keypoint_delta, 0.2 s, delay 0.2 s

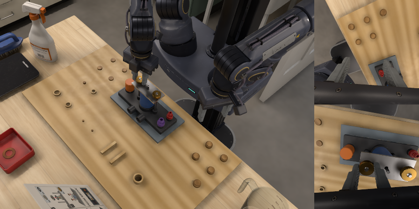R -5 851 729, -1 100 -1, 84 0 -54, 29. L 218 777 536, 0 100 0, -96 0 -27, 66. Base. Camera 1014, 5 81 59, 100 -6 0

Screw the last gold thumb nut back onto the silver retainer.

R499501500542499497463499508 L500500500 B500500500
